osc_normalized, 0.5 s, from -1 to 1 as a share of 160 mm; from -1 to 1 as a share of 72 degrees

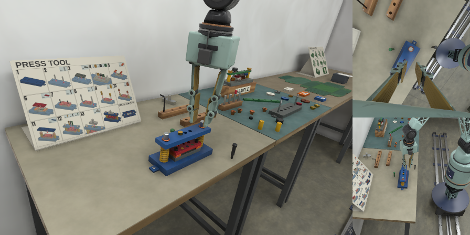R 637 -4 1009, 0 0 -100, -100 9 0, 32. Base. Camera 491 623 1292, 31 -85 -42, -92 -38 10

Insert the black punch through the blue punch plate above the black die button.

[-0.601, -0.384, -0.199, 0.003, -0.006, -0.242, 0.64, 0.000, 0.000, 0.000]
